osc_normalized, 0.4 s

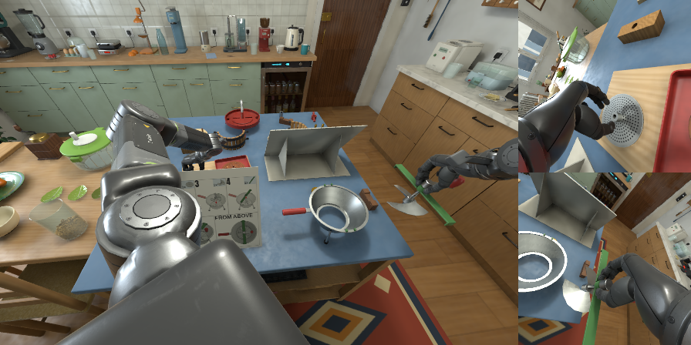R 617 53 1066, 1 0 -100, 69 73 0, 14, tips 17 33 124, 23 62 125, 6 62 125, -10 43 56, -22 42 51. L 181 741 840, -20 -3 -98, 41 -91 -6, 35, tips 15 -22 124, 24 -72 126, 6 -71 125, -10 -40 66, -22 -39 59. Base. Head 52 45. Camera 27 68 1466, 44 56 -70, 79 -62 1

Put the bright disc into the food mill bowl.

[0.000, 0.000, 0.000, 0.000, 0.000, 0.000, 1.00, 0.000, 0.000, 0.000, 0.000, 0.000, 0.000, 0.000, 0.000, 0.000, 0.000, 0.000, 0.000, 0.000, 0.000, 0.000, -0.005, -0.002, -0.164, 0.000, 0.000, 0.000, 0.27, 0.000, 0.000, 0.000, 0.000, 0.000, 0.000, 0.000, 0.000, 0.000, 0.000, 0.000, 0.000, 0.000, 0.000, 0.000, 0.000, 0.000, 0.000, 0.000, 0.000]
